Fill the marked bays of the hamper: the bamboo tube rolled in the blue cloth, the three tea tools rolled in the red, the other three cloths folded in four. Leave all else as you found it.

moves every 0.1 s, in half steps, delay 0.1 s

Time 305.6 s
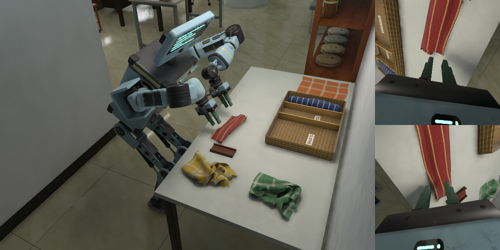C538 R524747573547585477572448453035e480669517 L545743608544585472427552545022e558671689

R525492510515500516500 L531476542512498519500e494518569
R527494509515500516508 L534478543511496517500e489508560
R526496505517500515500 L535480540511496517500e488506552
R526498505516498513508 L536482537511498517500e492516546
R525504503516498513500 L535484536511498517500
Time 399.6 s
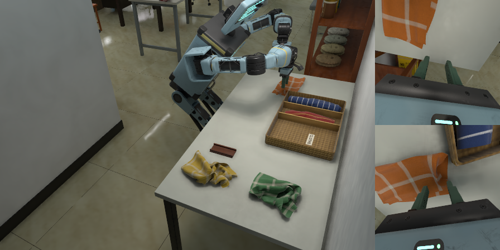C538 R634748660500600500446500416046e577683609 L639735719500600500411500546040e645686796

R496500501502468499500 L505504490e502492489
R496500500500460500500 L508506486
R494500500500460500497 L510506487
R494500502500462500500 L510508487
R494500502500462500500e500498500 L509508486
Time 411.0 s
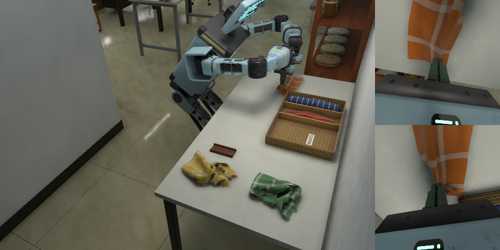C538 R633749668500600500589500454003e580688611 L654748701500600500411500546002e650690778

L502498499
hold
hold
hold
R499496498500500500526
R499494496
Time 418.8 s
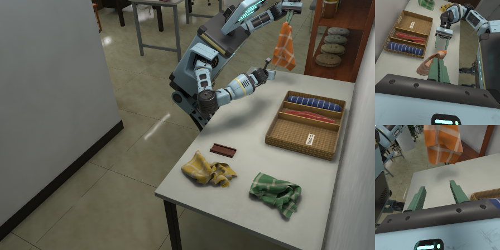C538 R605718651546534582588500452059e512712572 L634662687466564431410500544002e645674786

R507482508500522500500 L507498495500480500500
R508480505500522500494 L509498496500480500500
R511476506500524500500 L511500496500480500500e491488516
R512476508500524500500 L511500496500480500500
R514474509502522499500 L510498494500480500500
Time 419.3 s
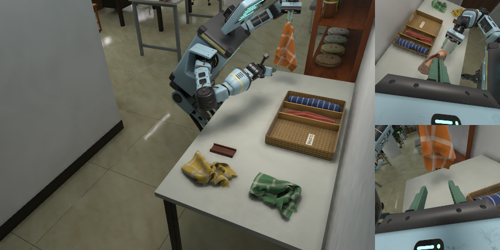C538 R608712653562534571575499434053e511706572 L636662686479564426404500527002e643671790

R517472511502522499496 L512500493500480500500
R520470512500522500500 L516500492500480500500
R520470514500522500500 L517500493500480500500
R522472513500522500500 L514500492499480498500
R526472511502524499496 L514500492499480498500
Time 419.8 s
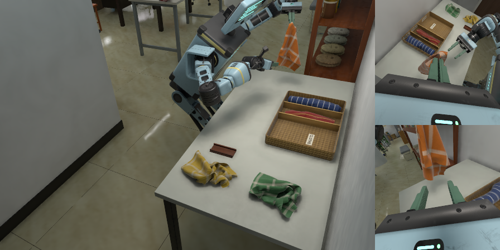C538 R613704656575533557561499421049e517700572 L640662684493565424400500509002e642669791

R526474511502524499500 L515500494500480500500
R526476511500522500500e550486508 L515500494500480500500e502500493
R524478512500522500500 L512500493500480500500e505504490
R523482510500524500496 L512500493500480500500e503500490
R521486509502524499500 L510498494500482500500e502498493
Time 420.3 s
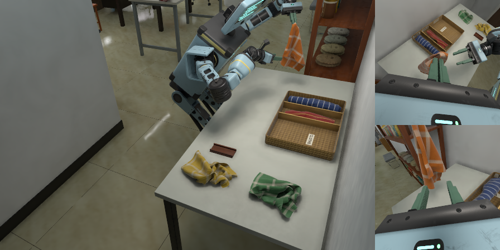C538 R620698659586532540543499410041e531697574 L644662682507565424400500491002e642668789

R518488508502522499500 L509500495500482500500e502498493
R518488508499522498500 L509500495500480500500e500496494
R516490507499522498500 L507500497500480500500e502498493
R508494505 L504500499500488500500
R503498501500504500500
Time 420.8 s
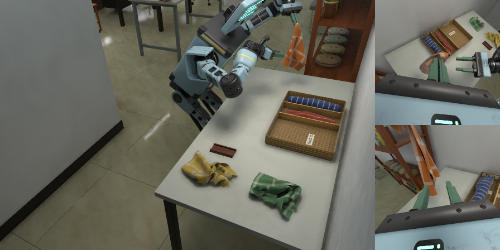C538 R624695661592530524526500403041e543694579 L646662681519565426403500475002e642668787

hold
R500500500
hold
hold
hold
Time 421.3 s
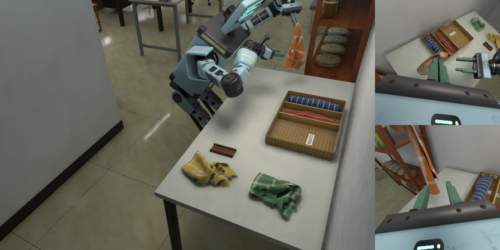C538 R624695661592531524525500403041e543694579 L646662681519565426403500475002e642668787

hold
hold
hold
hold
hold
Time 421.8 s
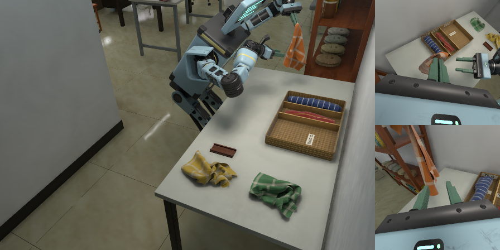C538 R624695661592531524525500403041e543694579 L646662681519565426403500475002e642668787

hold
hold
hold
hold
hold
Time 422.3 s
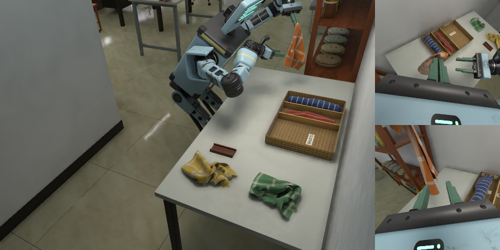C538 R624695661592531524525500403041e543694579 L646662681519565426403500475002e642668787

hold
hold
hold
hold
hold
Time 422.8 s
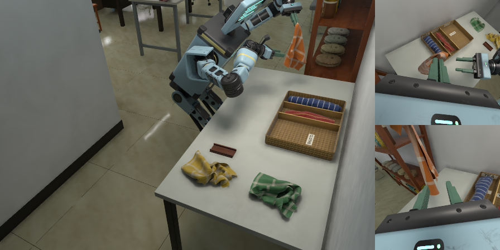C538 R624695661592531524525500403041e543694579 L646662681519565426403500475002e642668787

hold
hold
hold
R519510505500500500493
R538518509500500500488
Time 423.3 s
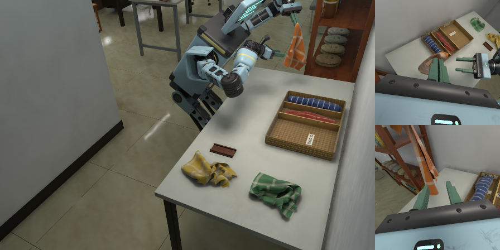C538 R625695661592531524525500403035e545695579 L646662681519565426403500475002e642668787

R547522512
R545520510
R536514510
R526510507
R521508505
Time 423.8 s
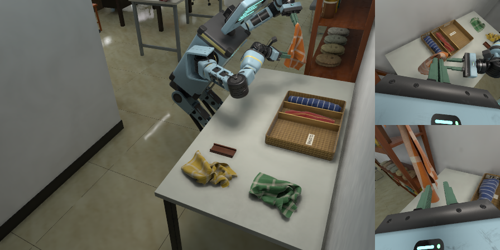C538 R636700664592531524525500403029e552699583 L646662681519565426403500475002e642668787

R519506505
R519504505
R519504505
R519504504
R516506502
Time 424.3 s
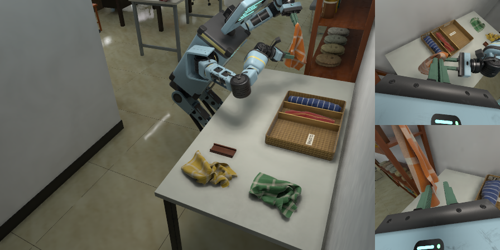C538 R641701665592531524525500403029e556700585 L646662681519565426403500475002e642668787

R511504502
hold
hold
hold
hold
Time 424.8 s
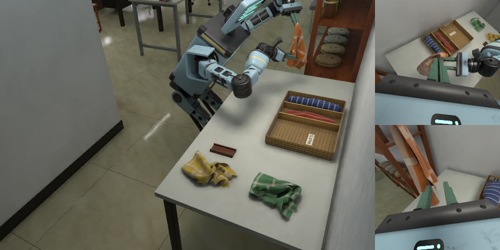C538 R642702666592531524525500403029e557701586 L646662681519565426403500475002e642668787

hold
hold
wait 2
R504500505500500500490
R506502510500500500480e508494505
R505502513
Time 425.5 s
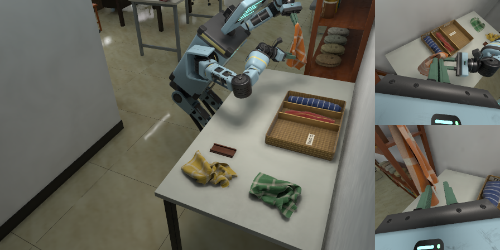C538 R643702666592531524525500403021e558700587 L646662681519565426403500475002e642668787

R500500511500500500486
R498500507
R498500505
hold
hold
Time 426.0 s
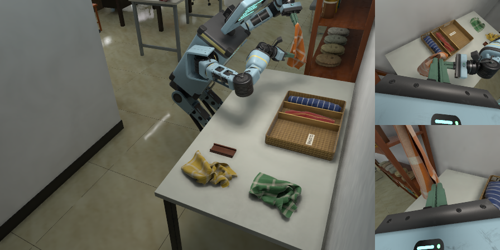C538 R643702669592531524525500403002e559700588 L646662681519565426403500475002e642668787

hold
hold
hold
hold
hold
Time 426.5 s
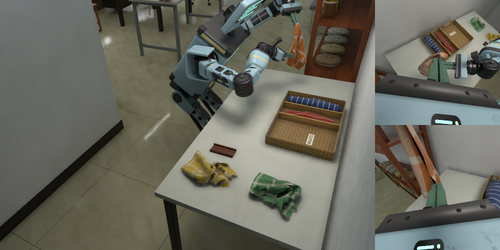C538 R643702669592531524525500403002e559700588 L646662681519565426403500475002e642668787

hold
hold
hold
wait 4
R499494503497496503500 L502500510502504499500
R497488503494490507500 L503500518506510500500
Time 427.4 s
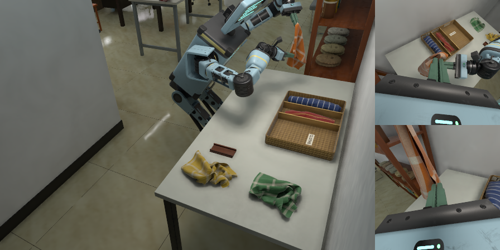C538 R643702669592531524526500403002e559699587 L646662681519565426403500476002e642668787

R495484504493486509500 L503502525508512499500
R495484504493486509500 L503504525511512500500
R493484505493486509500 L503504525511512500500
R491484505493486509500 L503504525510512498500
R490484506493486509500 L502506527508512499500
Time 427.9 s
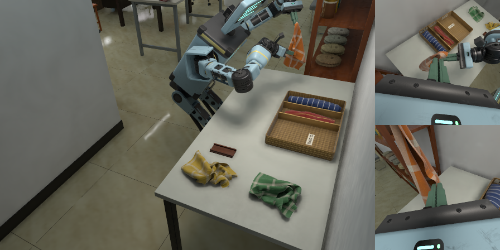C538 R642698670586540533537496407002e557691587 L647663688511571430401502486002e642669789

R490482508495486508500e492466501 L501508530508512499500e500504504
R488482509495486508500 L502510532510512498500e497506514
R487480510493486509500 L500512534510512498500
R485480512493488509500 L499512535508510499500
R484482515493486509500 L497516536508512499500
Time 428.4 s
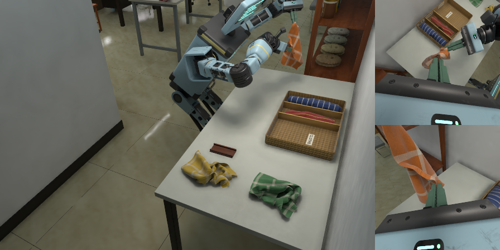C538 R638693672577549540549494413002e555683587 L647665696505576435400504498002e642671793

R484484515493486509500 L497518537511512500500
R483484517493486509500 L497520537511512500500
R479484519495486508500 L496522538508512499500
R478486519494486507500 L496524538508512499500
R479488519492486507500 L493524537510512498500
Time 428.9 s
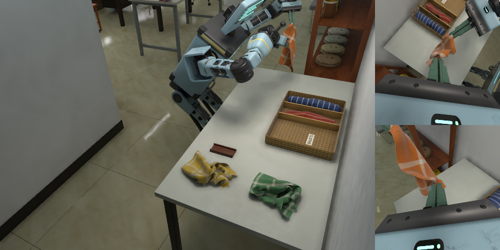C538 R634689676567558546560493420002e557679589 L646671706499581441401505509002e641675799

R479488519493486509500e508478514 L493524537510512498500
R478490519493486509500 L493524537508512499500
R478492519493488509500 L492526535509512501500
R480492521493486509500 L493526533511512500500
R481494518493486509500 L492526529510512498500e492506518
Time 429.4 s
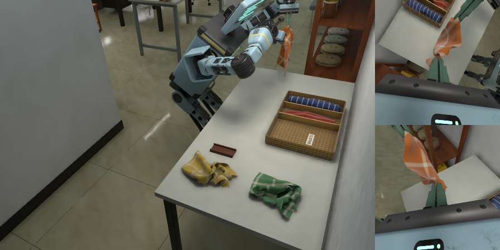C538 R628686682557566550570493429002e559675593 L644677716493586449402504520002e640679804

R481496516493486509500 L494524528510512498500
R481496518493486509500 L494522528508512499500
R483496517493486509500 L493522526509512501500
R484498515495486508500 L492520524509512501500
R484496515495486508500 L493518520510512498500
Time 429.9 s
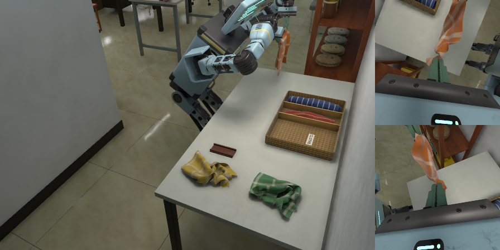C538 R623685686544573552579495439002e562673597 L642683723488590457405503532002e638681808

R485496512493486509500 L495518519510512498500
R487498511492486507500e508486514 L494518517508512499500
R488500513492486507500 L494518517508512499500
R488500513493488509500 L496516517510512498500
R489500511495488508500 L495514515509512501500
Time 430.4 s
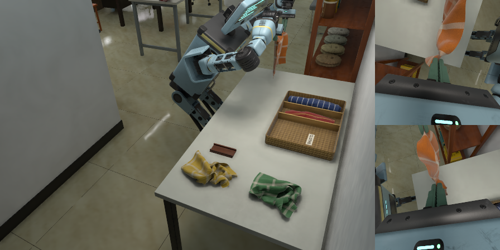C538 R619685690532580551587498450002e566670601 L641688728486593466409501542002e638682809

R493498505498492505500 L497508508504508500500
hold
hold
hold
hold
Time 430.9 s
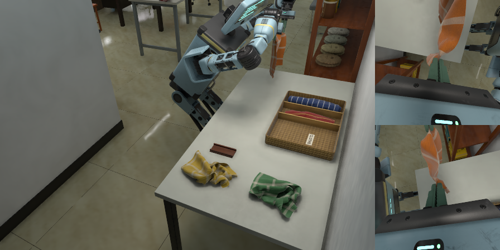C538 R618684691526582551589500454002e567670602 L640690730484594470411500546002e638683809

hold
hold
hold
hold
hold
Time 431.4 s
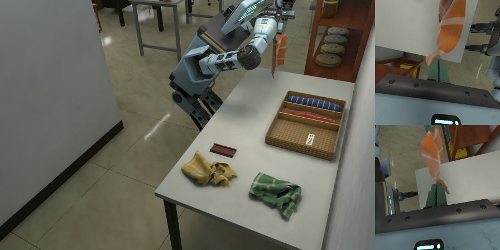C538 R618684691527582551589500454002e567670602 L640690730484594470411500546002e638683809

hold
hold
hold
hold
hold
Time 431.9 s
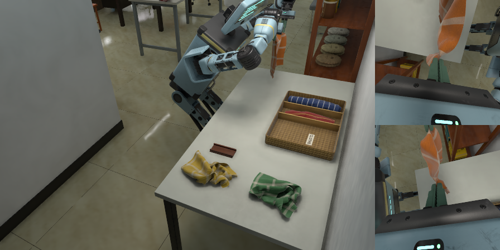C538 R618684691527582551589500454002e567670602 L640690730484594470411500546002e638683809

hold
hold
hold
R499502498489500504500 L501502504503500497500
R499506496480500510500 L503506507504498494500
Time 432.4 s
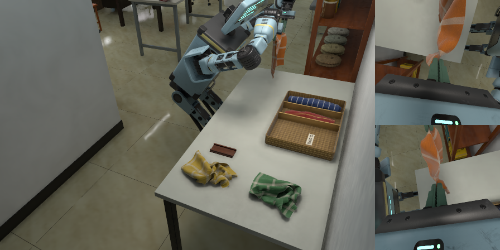C538 R618685690526583549589500454002e567669603 L640690730485594470411500546002e638683809

R499506498476500511500 L503506507504498494500
R499506498478500511500 L505506507504500494500
R499504496478500511500 L505506507504500494500
R498504494477500513500 L503506507504498494500
R497504497477500513500 L503506507504498494500
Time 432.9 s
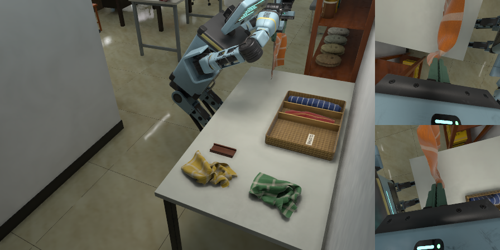C538 R618686689516594531589500454002e570662612 L641691732491596474411504545002e638683809

R497506497478500511500 L503506507503500492500
R499506496478500511500e505476535 L503508507503500492500
R499506496476500511500 L503506507504500494500
R497506497476500511500 L505506507504498494500
R497506497478500511500 L505506507502498495500
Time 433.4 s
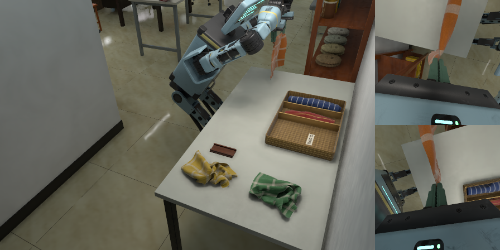C538 R617688688506599510589500454002e573657622 L642693734497597477411508545002e637683810

R499502498488500507500
hold
hold
R499500498
hold
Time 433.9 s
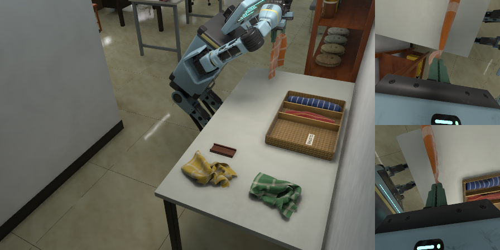C538 R617688688503600505589500454002e574656625 L642694734498597478411508544002e637683811

hold
hold
hold
hold
hold
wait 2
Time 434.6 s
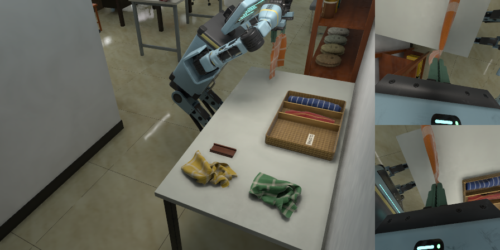C538 R617688688503600505589500454002e574656625 L642694734498597477411508544002e637683811

hold
hold
hold
R504516499497500499500 L506516498501500497500
R507532497495500498500 L510530494502500495500
R512538493495500498500 L516534492502500495500
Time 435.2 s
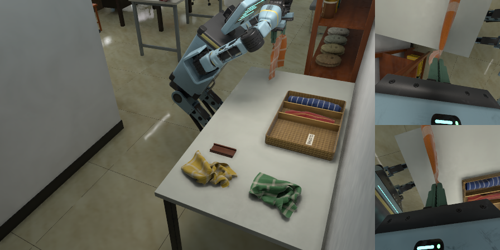C538 R618691688503600503588498453002e574657625 L643697734500598478411510544002e637684811

R518534491497500497500 L520530490503500497500
R521530488497498497500 L522526489503500497500e502502499
R523526487496498495500 L525524486502500495500
R527524487496500495500 L527524487
R529524487495500498500e503506503 L527524485500500496500
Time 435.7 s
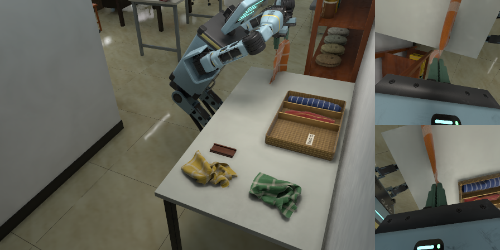C538 R623699685507600500589494454002e576661624 L650704731503598480411512544002e638686809

R528524485495500498500 L527524487502500495500
R527522485496500495500 L527522487502500495500
R527522485496500495500 L527524485502498495500
R528524485495500498500 L527524485502498495500
R527526485495500498500 L525524488500500496500
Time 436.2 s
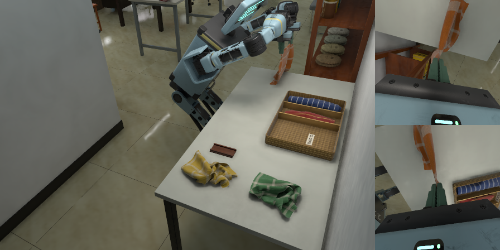C538 R631706681509599495588490454002e578664625 L657710727508598482411515544002e641688806

R525526488496500495500 L525526488500500496500
R525526488496500495500 L523526487502500495500
R523528487495500498500 L523526487502500495500
R523528487494500496500 L524528489502500495500
R524528489496500495500 L522528489
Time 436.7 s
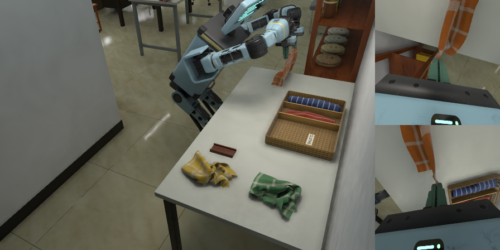C538 R637713677512599491588485455002e580667625 L663718724511598484412518544002e642691804

R524528489497500497500e505508502 L522526489502500495500
R523528487497500497500 L522528489502500495500
R523528487494500496500 L522528489502500495500
R523530487494500496500 L524530489
R524532489 L522532489501498497500
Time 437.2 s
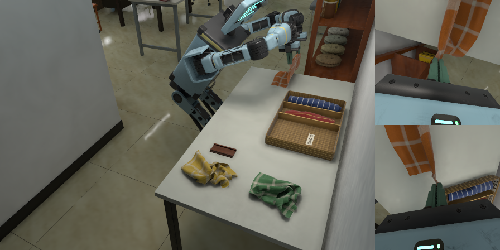C538 R643721674515598487587480456002e582670626 L669725721515598486413520545002e644693801

R520532490499500498500 L520532490501498497500e504508494
R514532492 L512532493e501504497
R505534496 L505532496
R497534503 L494532502
R486536508 L484536508
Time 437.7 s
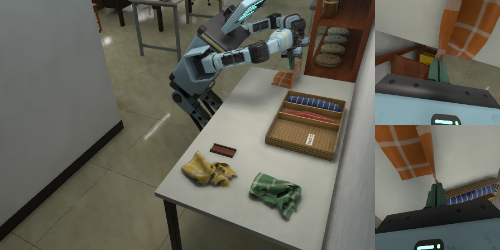C538 R646730673516598486587480456002e584675625 L671734719516598486413521544002e644696800

R478534511 L476532511
R475530512e498500494 L473530515
R473528513e499500496 L475526514
R476522511 L479522512
R487514505 L486514508
